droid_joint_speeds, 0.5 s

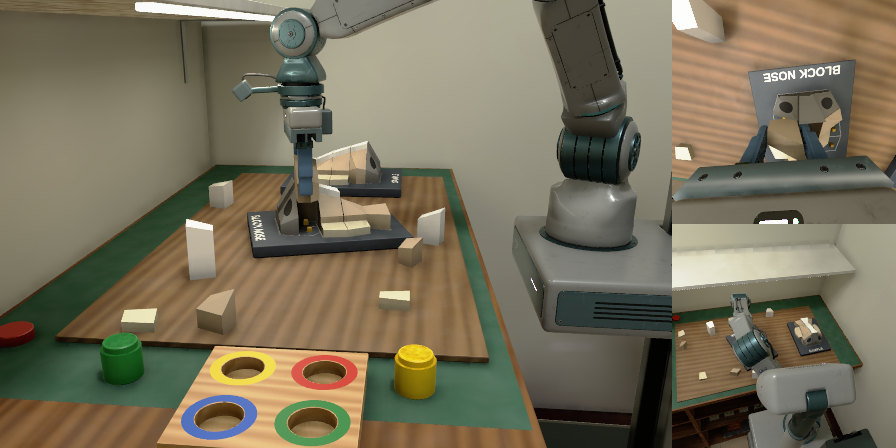R joints -61 37 -59 94 34 69 -23, 544 183 108, -1 0 -100, 29 -96 0, 44. Torso joints 390. Base. Camera 372 1103 334, 13 -95 -30, -99 -13 0

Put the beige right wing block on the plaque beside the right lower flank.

[0.05, 0.08, 0.09, 0.11, 0.09, -0.18, -0.07, 0.69, 0.000, 0.000, 0.000, 0.000]
